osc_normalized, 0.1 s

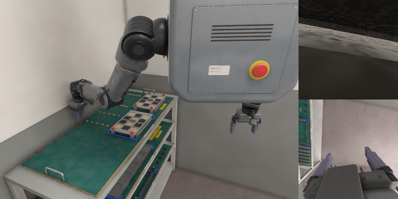R 283 -219 101, 20 0 -98, 1 -100 0, 94. L 457 692 65, 6 15 -99, 94 -35 0, 32. Base. Camera -570 177 656, 91 7 -41, 6 -100 -3

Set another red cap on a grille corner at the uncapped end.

[0.000, 0.000, 0.000, 0.000, 0.000, 0.000, -1.00, 0.000, 0.001, -0.027, 0.000, 0.000, 0.000, 0.33, 0.000, 0.000, 0.000]
